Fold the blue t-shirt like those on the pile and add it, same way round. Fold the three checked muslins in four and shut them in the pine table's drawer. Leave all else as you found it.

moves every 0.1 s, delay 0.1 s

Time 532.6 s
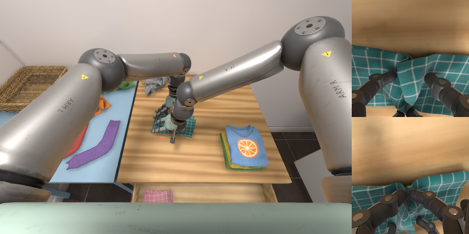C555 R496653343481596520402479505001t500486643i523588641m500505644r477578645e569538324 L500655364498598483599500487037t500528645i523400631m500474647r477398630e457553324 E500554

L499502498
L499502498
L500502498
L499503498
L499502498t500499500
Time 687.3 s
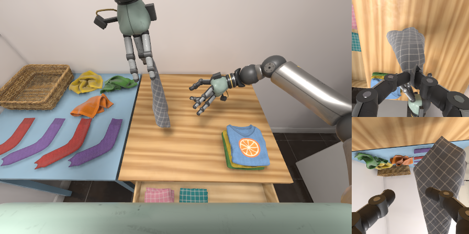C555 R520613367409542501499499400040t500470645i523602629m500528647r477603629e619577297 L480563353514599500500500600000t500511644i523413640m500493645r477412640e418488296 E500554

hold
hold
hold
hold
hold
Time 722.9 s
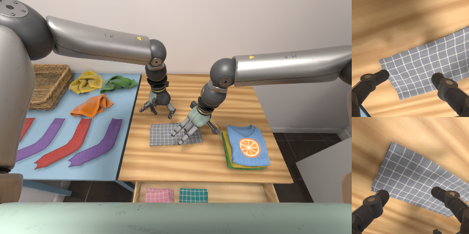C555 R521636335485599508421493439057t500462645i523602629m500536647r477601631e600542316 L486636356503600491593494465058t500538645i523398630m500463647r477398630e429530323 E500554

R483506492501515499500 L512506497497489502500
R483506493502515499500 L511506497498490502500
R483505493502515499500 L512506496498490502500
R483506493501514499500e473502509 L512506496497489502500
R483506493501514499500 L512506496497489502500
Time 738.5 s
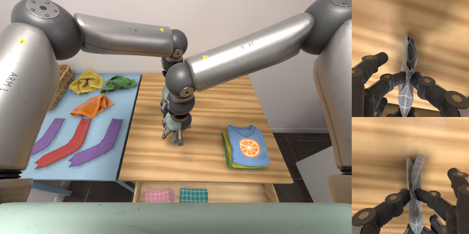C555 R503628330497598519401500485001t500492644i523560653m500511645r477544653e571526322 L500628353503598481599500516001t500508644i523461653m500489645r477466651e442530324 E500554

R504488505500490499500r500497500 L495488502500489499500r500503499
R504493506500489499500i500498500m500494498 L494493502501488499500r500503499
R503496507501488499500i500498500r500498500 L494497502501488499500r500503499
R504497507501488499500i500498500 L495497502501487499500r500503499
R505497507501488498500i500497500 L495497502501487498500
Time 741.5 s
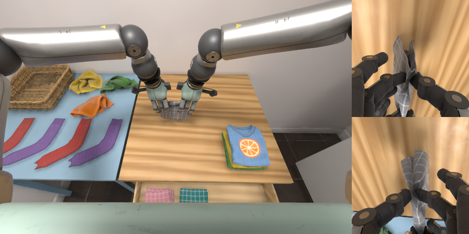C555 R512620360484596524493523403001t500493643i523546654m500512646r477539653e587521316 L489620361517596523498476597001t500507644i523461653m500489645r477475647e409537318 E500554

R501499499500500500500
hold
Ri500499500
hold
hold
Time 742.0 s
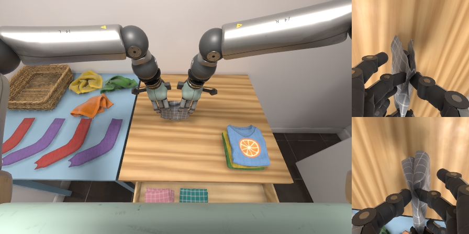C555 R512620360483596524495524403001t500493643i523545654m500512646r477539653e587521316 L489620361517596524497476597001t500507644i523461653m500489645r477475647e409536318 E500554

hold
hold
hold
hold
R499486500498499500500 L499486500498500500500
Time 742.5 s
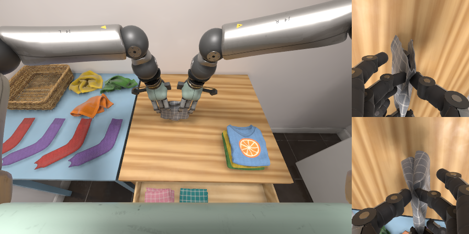C555 R512620360483596524495524403001t500493643i523545654m500512646r477539653e587521316 L489620361517596524497476597001t500507644i523461653m500489645r477475647e409536318 E500554

R497472502495499500500 L499472501495500500500e504481498
R497466502494499500500 L499466501494500500500e506472496
R496466501495498500500 L498467501494501500500e508469495
R496467501494498500500 L498467502494501500500e509470494
R497468502494499500500 L498467502494501500500e510476495
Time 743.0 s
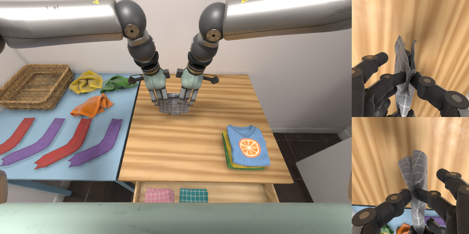C555 R511609361483597517496517402001t500493643i523545654m500512646r477539653e585514314 L488609361517597517497483598001t500507643i523461653m500489645r477475647e411525316 E500554

R497468502494499500500 L499468502493501500500e512475494
R497467502493499500500 L498467501493501500500e514473494
R498468501493499500500 L498467501494501500500e515473493
R498470500494499500500m500494498 L498470501494501500500e517474492
R498482500496499500500 L499481500496501500500e513484494
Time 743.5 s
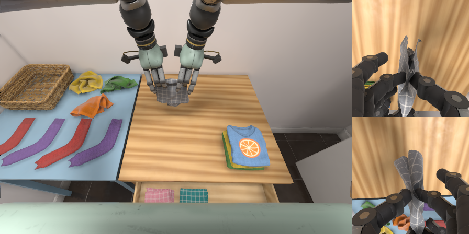C555 R510590362483598504499503400001t500493643i523545654m500512646r477539653e580507312 L487590362517598504499496600001t500507643i523461653m500489645r477475647e417510312 E500554

R499494499 Le506495499
R500499499
hold
hold
hold
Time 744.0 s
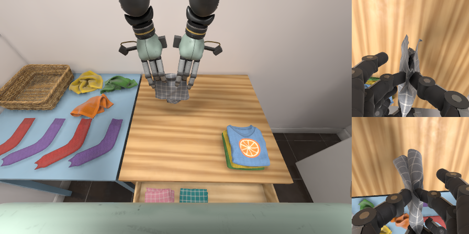C555 R509585363483598500500500400001t500494643i523545654m500512646r477539653e577505311 L486585363517598500500500600001t500507643i523461653m500489645r477475647e420506310 E500554

Rt500490502i500544486m500501501r500548488
Rt500485502i500555478m500506501r500555483
Rt500479502m500510501r500547482
Rm500512500r500522487
Rt500488500i500511491m500511500r500513491
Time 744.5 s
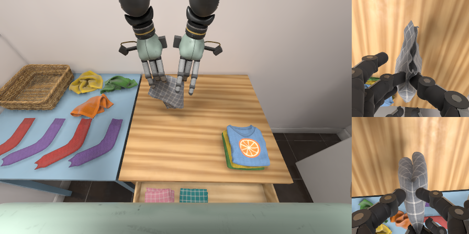C555 R509585363483598500500500400017t500482645i523592638m500517647r477588640e577505311 L486585363517598500500500600001t500507643i523461653m500489645r477475647e420506310 E500554

Rr500510492
hold
Rt500499500i500501499
hold
hold
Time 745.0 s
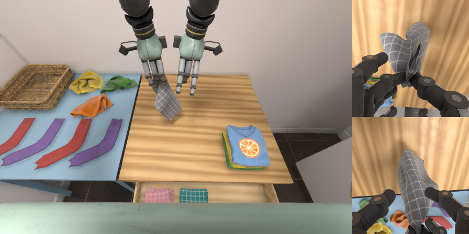C555 R509585363483598500500500400039t500470645i523603629m500527647r477602630e577505311 L486585363517598500500500600001t500507643i523461653m500489645r477475647e420506310 E500554

hold
hold
hold
hold
hold
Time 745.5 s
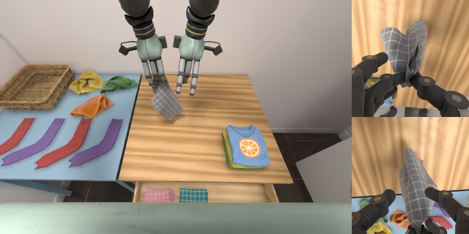C555 R509585363483598500500500400039t500470645i523602629m500527647r477603629e577505311 L486585363517598500500500600001t500507643i523461653m500489645r477475647e420506310 E500554

R513495499 L499496499500500501500
R525492499 L498492499
R525495499500500504500 L499492499500500501500
R520501499500500509500 L499493498500500501500
R516506500500500512500 L499495499500500501500
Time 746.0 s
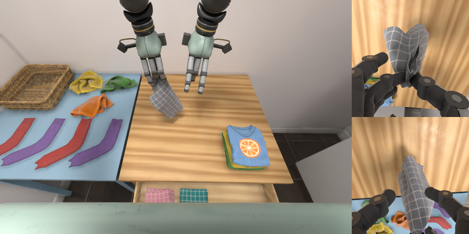C555 R517583363480598500500500400039t500470645i523602629m500527647r477603629e585504309 L486583363516599500500500600001t500507643i523461653m500489645r477475647e420504310 E500554

R512509500500500514500 L500496500500500501500
R510510500500500515500 L499496500
R510511500500500515500 L499496499e506494497
R510511500501500515500 L499496498500500501500e507492496
R510510499501500516500 L499495498e507493497
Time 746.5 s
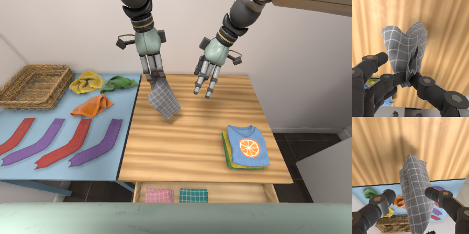C555 R523588363456590500500500400039t500470645i523602629m500527647r477603629e605516305 L485581363515599500500500600001t500507643i523461653m500489645r477475647e422502309 E500554

R508511499500500516500 L499496499
R506512500499500515500 L499497499
R502512501500500515500 L498497499
R499512501500500515500
R497512499500500516500 L498498499
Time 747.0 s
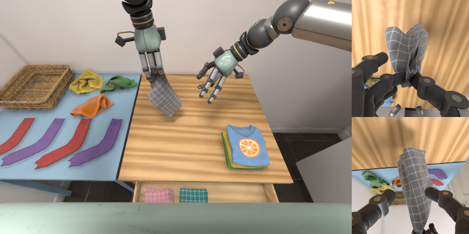C555 R526594364432573500500500400039t500470645i523602629m500527647r477603629e619532300 L485579363514599500500500600001t500507643i523461653m500489645r477475647e423500307 E500554

R497512500501500516500e511524494 L498497498
R498513500500500515500e509524496 L498497498
R498512500500500515500e506527497 L499497499
R497512500500500515500 L499497499
R498511501500501514500
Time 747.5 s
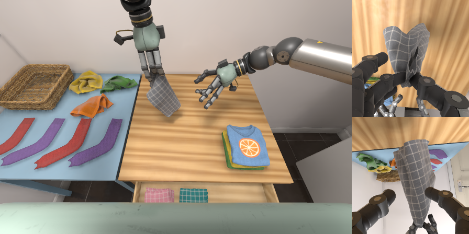C555 R525600365415553500500500400039t500470645i523602629m500527647r477603629e625546296 L484578363514599500500500600001t500507643i523461653m500489645r477475647e423499307 E500554

R498507499500501509500
hold
R499499499501500501500
R499499499
L498499499
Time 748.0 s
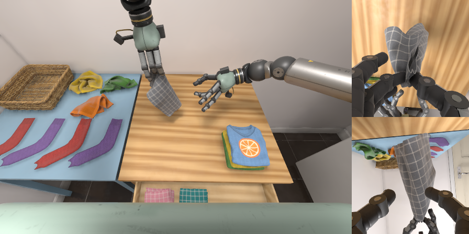C555 R524604365407537500500500400039t500470645i523602629m500527647r477603629e626553295 L484578363514599500500500600001t500507643i523461653m500489645r477475647e423499307 E500554

hold
hold
hold
hold
hold
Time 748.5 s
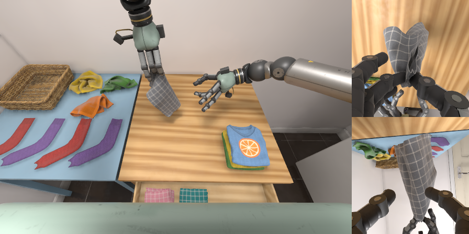C555 R524604365407537500500500400039t500470645i523602629m500527647r477603629e627553295 L484578363514599500500500600001t500507643i523461653m500489645r477475647e423499307 E500554

hold
R498499499
hold
L498499498
hold
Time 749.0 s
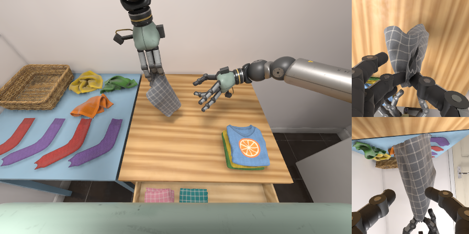C555 R524604365407537500500500400039t500470645i523602629m500527647r477603629e626553295 L484578363514599500500500600001t500507643i523461653m500489645r477475647e423499307 E500554

hold
hold
hold
hold
hold
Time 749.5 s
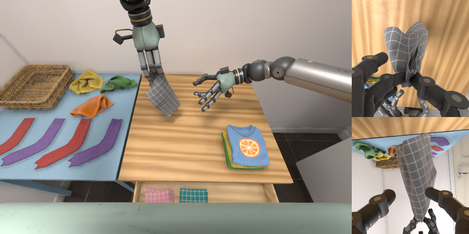C555 R524604365407537500500500400039t500470645i523602629m500527647r477603629e626553295 L484578363514599500500500600001t500507643i523461653m500489645r477475647e422499307 E500554

hold
hold
hold
hold
hold
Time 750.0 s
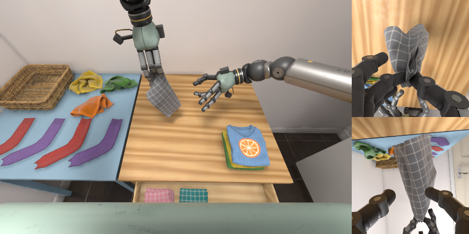C555 R524604365407537500500500400039t500470645i523602629m500527647r477603629e626553295 L484578363514599500500500600001t500507643i523461653m500489645r477475647e422499307 E500554

L499500499501506500500
L499500499502513500500
L499499499503516500500
L499499498503517500500
L498499498502517500500
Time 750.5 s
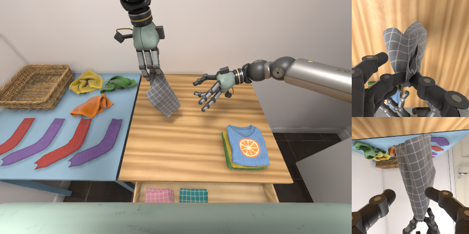C555 R524604365407537500500500400039t500470645i523602629m500527647r477603629e626553295 L484578363514599500516498599001t500507643i523461653m500489645r477475647e423498306 E500554

L498499499502516500500
L499499499502516500500
L499500499503516500500
L499500499503516499500
L498499499502516499500
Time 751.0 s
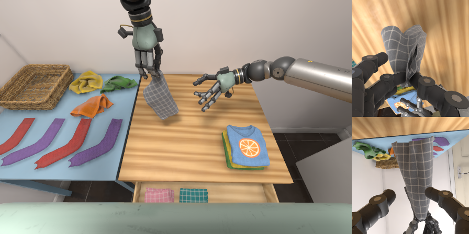C555 R524604365407537500500500400039t500470645i523602629m500527647r477603629e626553295 L484578363513599500546494588001t500507643i523461653m500489645r477475647e424496305 E500554

L498499498502516500500
L499499498502516500500
L499499498502516500500
L499499499503516500500e505495497
L498499499503516500500
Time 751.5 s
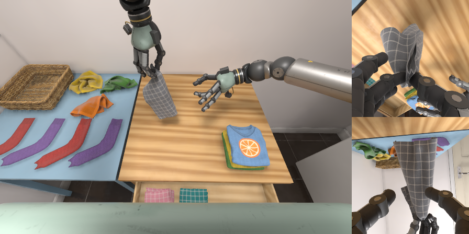C555 R524604365407537500500500400039t500470645i523602629m500527647r477603629e626553295 L484578363514599500571490570001t500507643i523461653m500489645r477475647e424495304 E500554

L498499498502516500500
L498499498502516500500
L499500499502516499500m500505498
L499499499502516499500
L498499498502516500500
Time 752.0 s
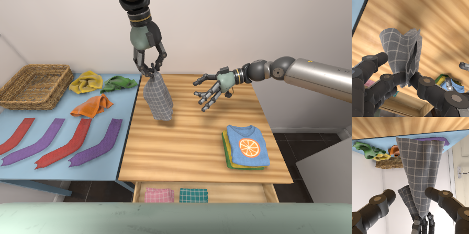C555 R524604365407537500500500400039t500470645i523602629m500527647r477603629e626553295 L483578363514599500589488544001t500507643i523461653m500488645r477475647e425492302 E500554

L498499498503516500500
L499499498503516500500
L498499498502515500500e501503503
L498500498502516500500
L498500499502516500500
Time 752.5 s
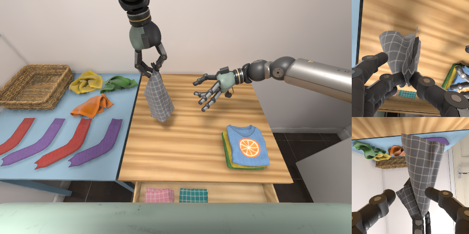C555 R524604365407537500500500400039t500470645i523602629m500527647r477603629e626553295 L483577363513599500598487514001t500507643i523461653m500488645r477475647e426491301 E500554

L499499499502516500500e501502502
L499499498502516500500
L498499498502516499500e500503502
L498499498502516499500
L498500498502516500500
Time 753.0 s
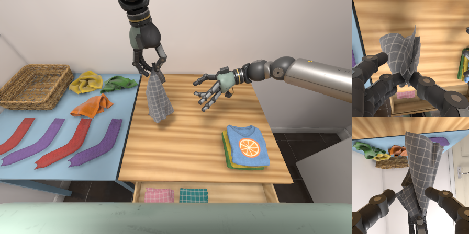C555 R524604365407537500500500400039t500470645i523602629m500527647r477603629e626553295 L483577363514599500598486483001t500507643i523461653m500488645r477475647e425491301 E500554

L498499499503516500500e502501502
L498499499503516500500e499504504
L498499498502516500500
L498499498502516500500
L499499498502516500500
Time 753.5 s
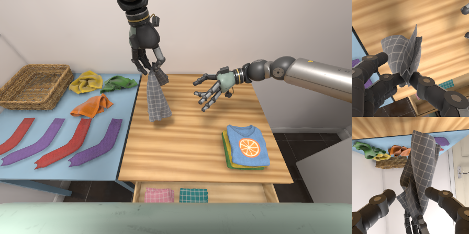C555 R524604365407537500500500400039t500470645i523602629m500527647r477603629e626553295 L482578363514599500587488453001t500507643i523461653m500488645r477475647e425491301 E500554

L499499498502515500500
L499499499502509500500
hold
hold
hold
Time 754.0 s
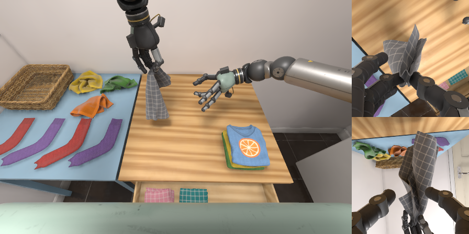C555 R524604365407537500500500400039t500470645i523602629m500527647r477603629e626553295 L482577362513599501576490436001t500507643i523461653m500488645r477475647e426489300 E500554

hold
hold
hold
hold
hold
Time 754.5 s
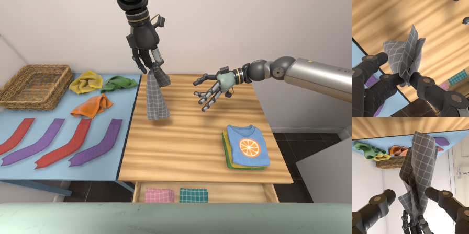C555 R524604365407537500500500400039t500470645i523602629m500527647r477603629e626553295 L482577362513599501576490436001t500507643i523461653m500488645r477475647e426489300 E500554

hold
hold
hold
hold
hold
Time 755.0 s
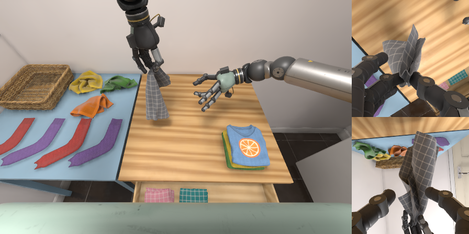C555 R524604365407537500500500400039t500470645i523602629m500527647r477603629e626553295 L482577362513599501576490436001t500507643i523461653m500488645r477475647e426489300 E500554

hold
hold
hold
hold
hold
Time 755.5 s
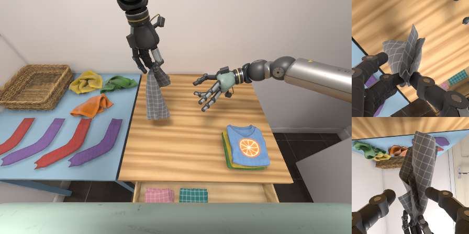C555 R524604365407537500500500400039t500470645i523602629m500527647r477603629e626553295 L482577362513599501576490436001t500507643i523461653m500488645r477475647e426489300 E500554

hold
hold
R493495497500502499500t500503500m500496500
R486491496500503498500t500506500m500494500
R484490496500504498500
R484490496500504498500t500503500m500498500
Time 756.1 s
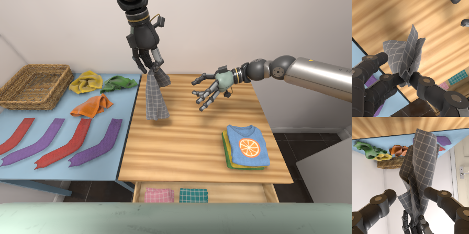C555 R521602365408539502497500400034t500473645i523602629m500525647r477603629e626553295 L482577362513599501576490436001t500507643i523461653m500488645r477475647e425489300 E500554

R484489496500504499500t500504499i500499501m500493498r500499501
R484490496500504499500t500502500i500501500m500498500r500500501
R485490496500504498500t500503499i500500501m500496499
R485489497500503498500t500501500i500501500m500501500
R484490496500503498500m500501500
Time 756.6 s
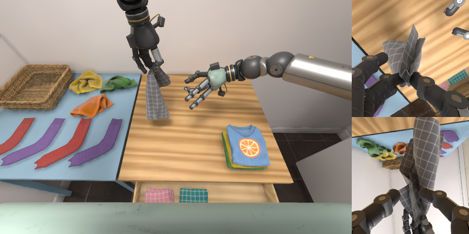C555 R513597363409541510490500401024t500477645i523603629m500519646r477603629e626551295 L482577363513599501576490436001t500507643i523461653m500488645r477475647e426489300 E500554

R484491496500504499500r500501499
R484490496500504499500e495494506 Le502501502
R484491497499503499500
R484497500500502499500
R484504502
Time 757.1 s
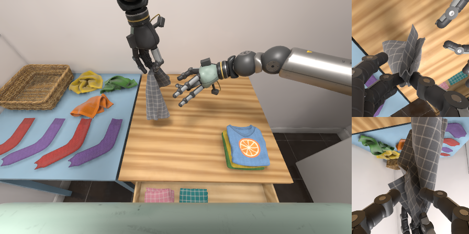C555 R505593362411544515483500401024t500478645i523602630m500520646r477601630e624549298 L482578363513599501576490436001t500507643i523461653m500488645r477475647e426490300 E500554

R484505503
R484505503
R484505504
R484505503 L499499498
R490503501
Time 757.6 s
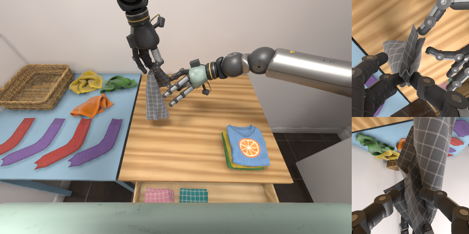C555 R496595364412544516483500402024t500478645i523602630m500520646r477601630e618551303 L482578362513599501576490436001t500507643i523461653m500488645r477475647e426489300 E500554

hold
hold
hold
hold
hold
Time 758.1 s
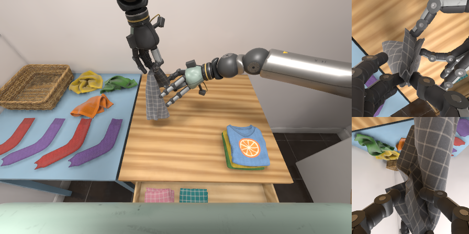C555 R494596365412544516482500402024t500478645i523602630m500520646r477601630e617551305 L482578362513599501576490436001t500507643i523461653m500488645r477475647e426489300 E500554

hold
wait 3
Rt500504500m500497500
Rm500496500
Rt500504500m500496500
Rt500504500m500496500
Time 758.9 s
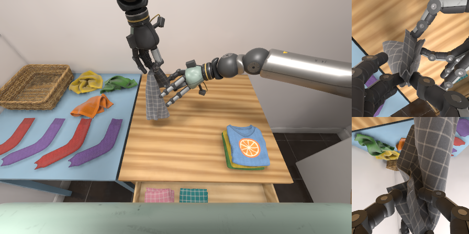C555 R494596365412544516482500402020t500480645i523602630m500518646r477601630e617551305 L482578362513599501576490436001t500507643i523461653m500488645r477475647e426489300 E500554

Rt500504500m500496500
Rt500504500m500496500
Rt500504500m500496500
Rt500504500m500496500
Rt500504500m500496500
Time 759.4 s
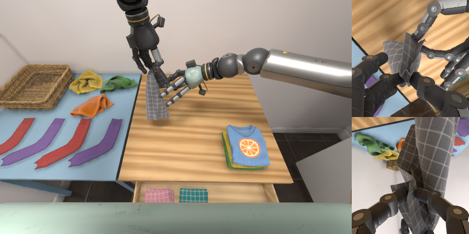C555 R494596365412544516482500402009t500486645i523602630m500512646r477601630e617551305 L482578362513599501576490436001t500507643i523461653m500488645r477475647e426489300 E500554

Rt500504500m500496500
Rt500504500m500495500
Rt500504500m500495500
Rt500504500m500495500
Rt500505500m500494500
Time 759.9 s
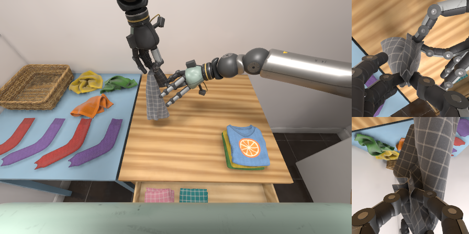C555 R494596365412544516482500402000t500490645i523602630m500507647r477601630e617551305 L482578362513599501576490436001t500507643i523461653m500488645r477475647e426489300 E500554

Rt500506499m500493499
Rt500503499m500496498
Rt500507497i500499500m500490495r500500499
Rt500511496i500497503m500485493r500498502
Rt500512495i500494505m500482492r500494505
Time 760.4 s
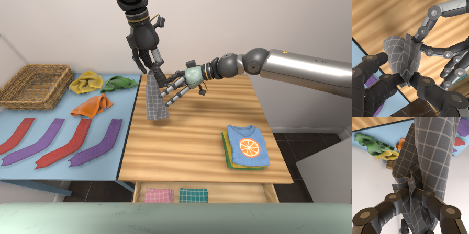C555 R494596365412544516482500402000t500490646i523601630m500507648r477601631e617551305 L482578362513599501576490436001t500507643i523461653m500488645r477475647e426489300 E500554

Ri500493505r500493505
Ri500493505r500493505
Ri500493505r500494504
Ri500493504r500493504
Ri500493504r500493504
